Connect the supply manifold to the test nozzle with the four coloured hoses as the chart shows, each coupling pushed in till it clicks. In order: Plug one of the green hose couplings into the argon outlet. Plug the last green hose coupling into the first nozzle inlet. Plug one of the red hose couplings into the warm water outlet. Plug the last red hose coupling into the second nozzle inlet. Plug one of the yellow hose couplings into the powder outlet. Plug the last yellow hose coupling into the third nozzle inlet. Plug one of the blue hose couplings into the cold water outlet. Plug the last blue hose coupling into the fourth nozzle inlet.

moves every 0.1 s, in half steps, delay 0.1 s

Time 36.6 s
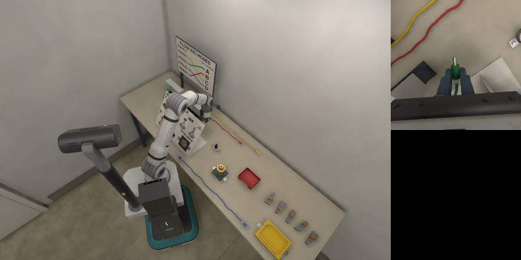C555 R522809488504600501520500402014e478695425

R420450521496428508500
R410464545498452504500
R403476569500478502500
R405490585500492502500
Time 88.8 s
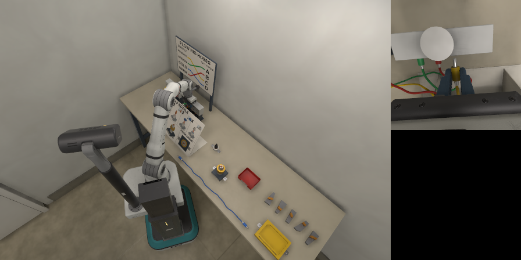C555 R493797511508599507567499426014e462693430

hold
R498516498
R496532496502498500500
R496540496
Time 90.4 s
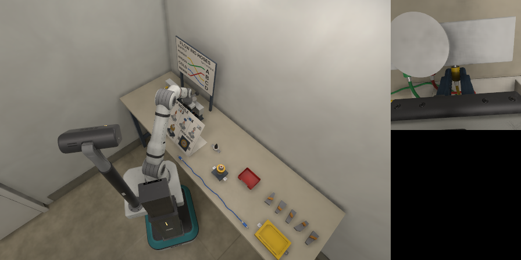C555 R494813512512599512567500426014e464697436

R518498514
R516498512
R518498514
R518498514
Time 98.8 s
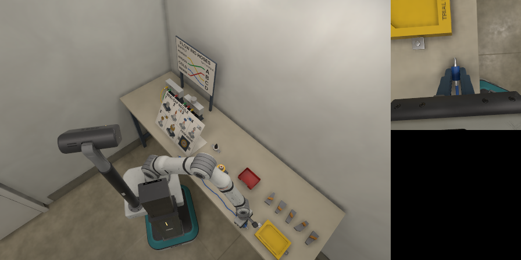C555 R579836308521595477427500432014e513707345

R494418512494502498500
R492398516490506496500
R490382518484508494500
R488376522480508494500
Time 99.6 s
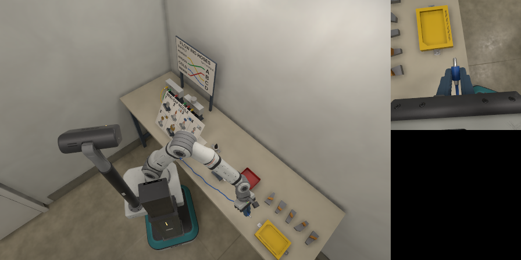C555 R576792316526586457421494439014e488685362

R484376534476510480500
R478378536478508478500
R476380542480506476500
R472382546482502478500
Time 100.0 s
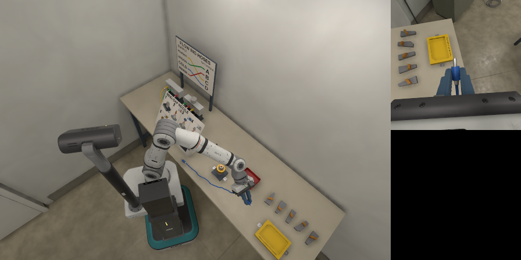C555 R572765323534573441416495445014e470677370

R468386550486500484500
R463390554488500490500
R459394556488502494500
R455396560488502498500
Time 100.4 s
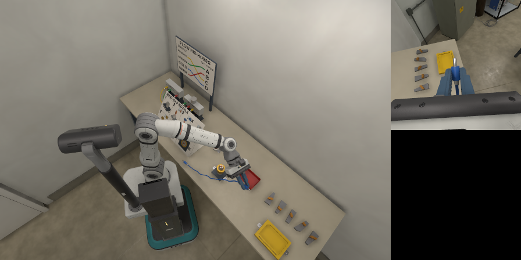C555 R565739335543560433416500446014e451674374

R451400562490502498500
R451402566494500498500
R451408570496498498500
R449414575498494498500
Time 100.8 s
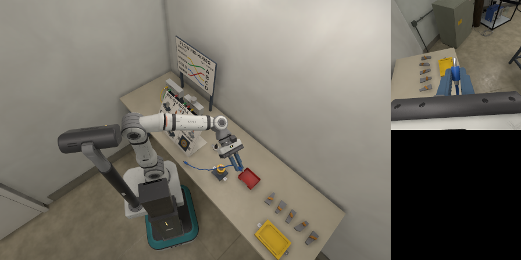C555 R554716348544554428415499447014e438674373

R449420583500490496500
R451426592500486494500
R453438600498486496500
R453446604496486498500
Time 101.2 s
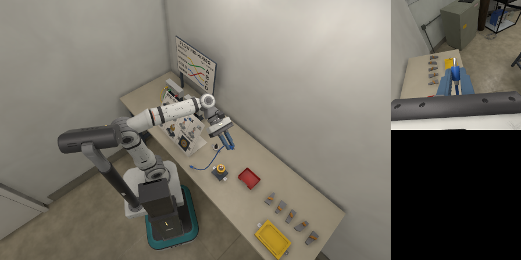C555 R543698366551551431419501441014e429675367

R453454606494488498500
R455462602494490500500
R461472590496490500500
R469476576496492500500
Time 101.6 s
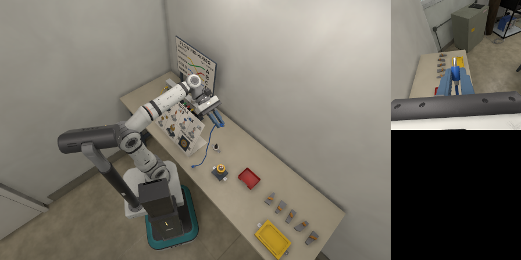C555 R532688389558547434424501434014e433675363

R477482556498494500500
R486490542498494500500
R494496522
hold
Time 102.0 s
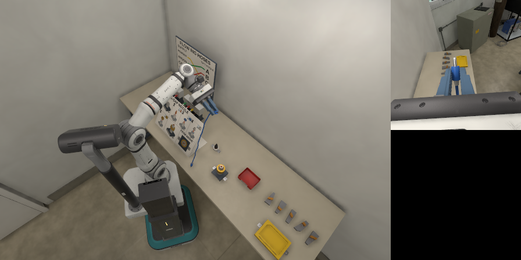C555 R527683402562545436428500431014e437674365

hold
hold
hold
hold
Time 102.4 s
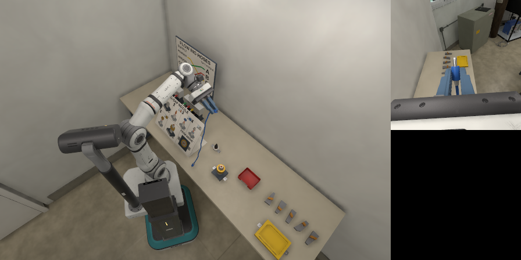C555 R527683402562545436428500430014e438674365

hold
hold
hold
R510478508500496500500
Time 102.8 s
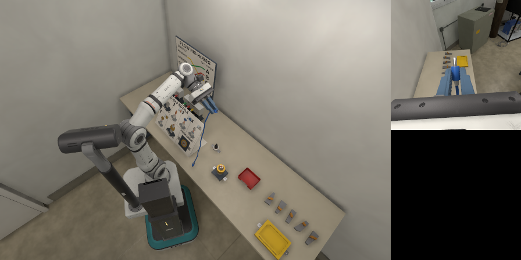C555 R527683403562545436428500430014e438674365

R522452518498490498500
R538426530496482496500
R548406538496474494500
R561402551496472492500
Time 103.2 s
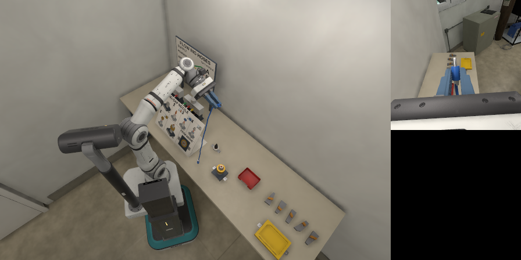C555 R531674406567544440434500425014e440674368

R573408565496470492500
R587432581500462494500
R595456593506452498500
R597476599504444500500
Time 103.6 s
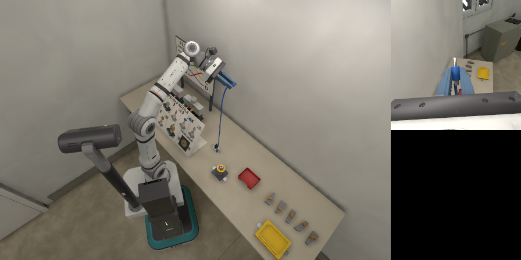C555 R547655420581540457453501412014e448674380

R599492603500438498500
R599502607500440496500
R593510607500444492500
R573538603498454494500
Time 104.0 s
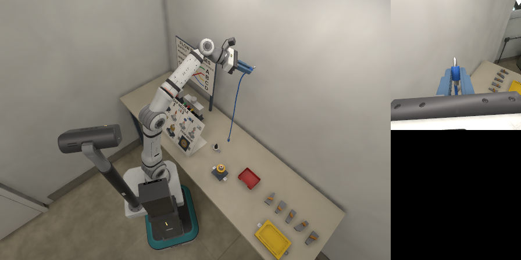C555 R569652442591541495493502400014e458676388

R547570592496464498500
R511598574496474502500
R481618556498480506500
R462624546498482508500
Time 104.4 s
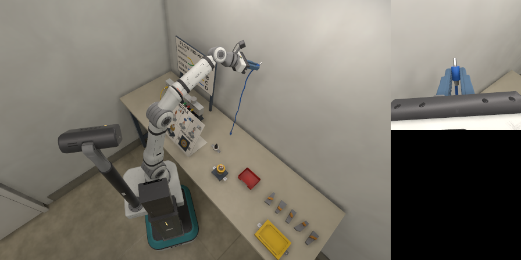C555 R580666461590540518521499402014e463677391

R452618546500482510500
R435604553498484510500
R419588561496484510500
R405564567498484508500
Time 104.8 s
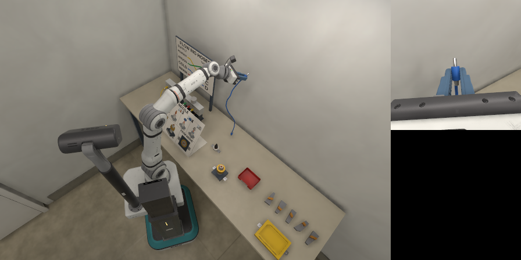C555 R569692472584545529533500406014e456675387

R397548571498484506500
R393540573500486504500
R393538573500486504500
R395538575500486502500
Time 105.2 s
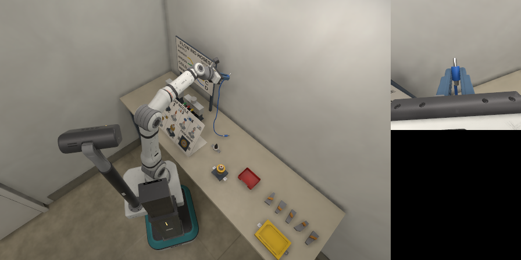C555 R547703487579548538543500410014e451675386

R395538575502486502500
R395538575502486502500
R395540573500486502500
R399546573500486500500
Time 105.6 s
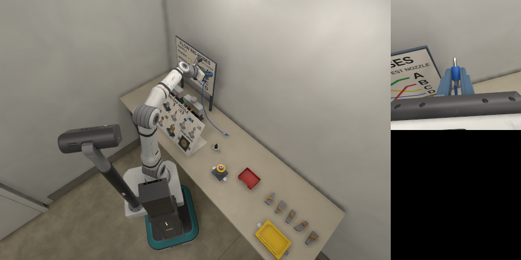C555 R524712504574549546552501415014e449675389

R403556575498484502500
R407564575494486506500
R411570573492488510500
R415578571492488512500
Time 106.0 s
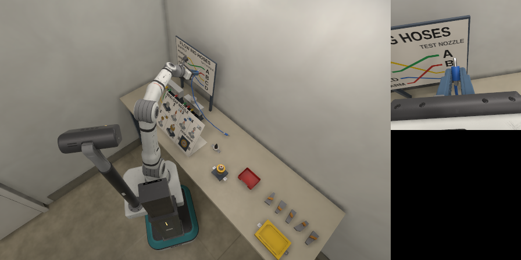C555 R502724520568551552561500421014e448677399

R421584569492490514500
R429592565490494514500
R433600561486496516500
R436608549474498526500
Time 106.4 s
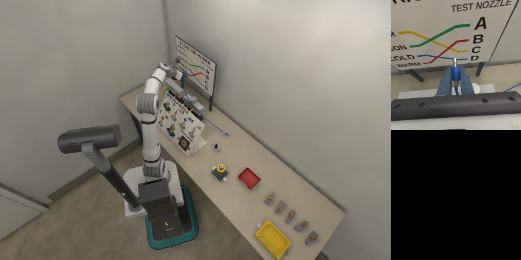C555 R485742536559561552566501425014e446682415

R438614537462502536500
R438616533458500546500
R434614533460496550500
R434606537470496540500
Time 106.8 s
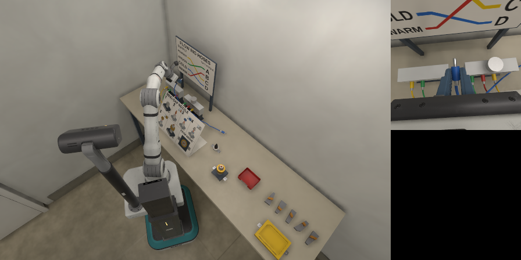C555 R471767545541585533566498425014e445694435

R434596541482498524500
R440582541490500512500
R450564535494500508500
R464546526496500508500
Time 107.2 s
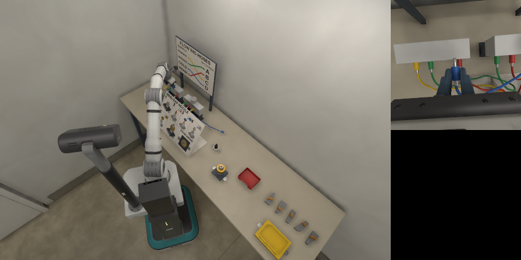C555 R457789554522596518567499426014e444711452

R476530518
R488516508
hold
hold
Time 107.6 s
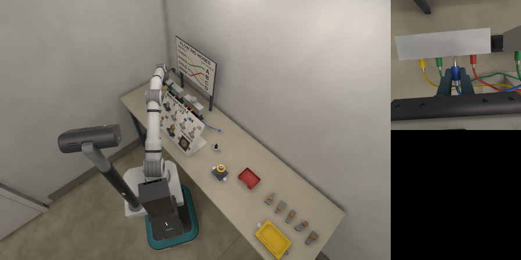C555 R451796558518597517567500426014e442718457

hold
hold
R500498500
hold
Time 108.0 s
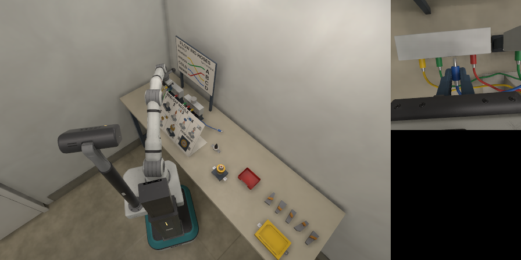C555 R451796558518597517567500426014e442718457

hold
R498516498
R498532496
R498542498
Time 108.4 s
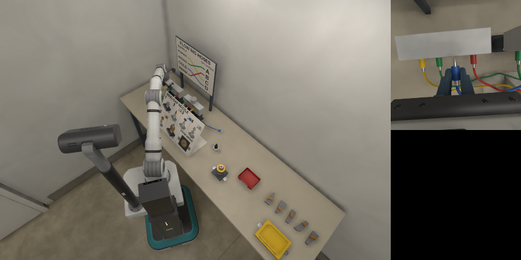C555 R451797558518597517567500426014e442718458

R498542498
R498540498504500496500
R500534500506500494500
R500530500506500494500
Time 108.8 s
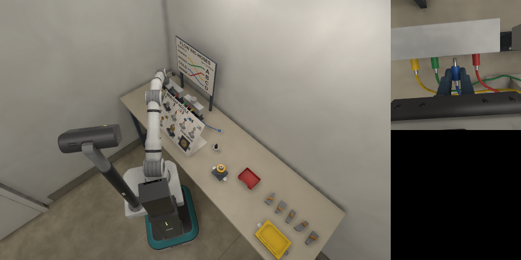C555 R451807558519597518567500426014e441720459

R502526500504500496500
R502516502502500496500
R504504504502500498500
R506500504
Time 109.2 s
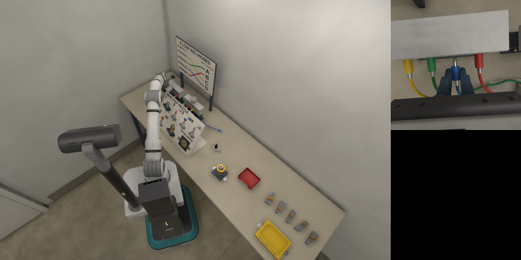C555 R451812558523595521567500426014e440721459

R508498506
R510500508
R512498512
R516496514
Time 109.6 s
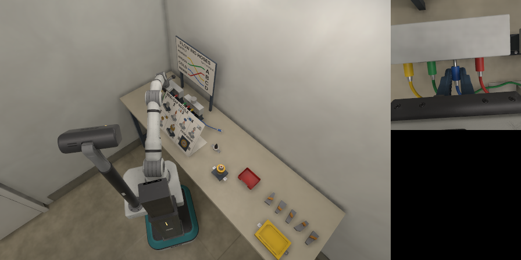C555 R452813559523595521567500426014e441723460

R516496514
R516496514
R520496518
hold
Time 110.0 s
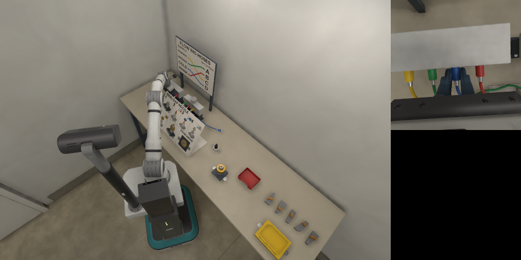C555 R454812561522595520567500426014e442725462

hold
R508496508
R504498504
R500496500
